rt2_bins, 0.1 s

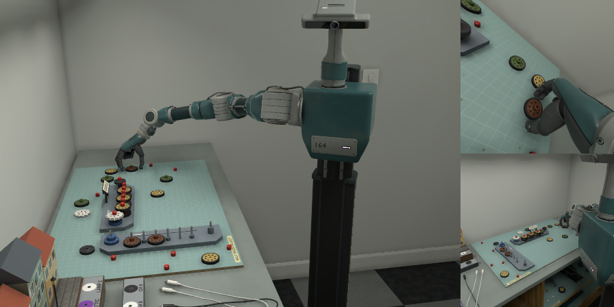R -101 -822 24, 0 -1 -100, 51 -86 1, 57, tips 15 10 125, 24 83 126, 6 83 125, -10 40 66, -21 39 59. Base. Camera 1489 213 702, -89 -34 -32, -35 94 -1

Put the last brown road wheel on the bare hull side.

0 128 128 128 128 128 128 105 128 129 128 128 128 128 128 128 128 128 128 128 128 128 128 128 128 128
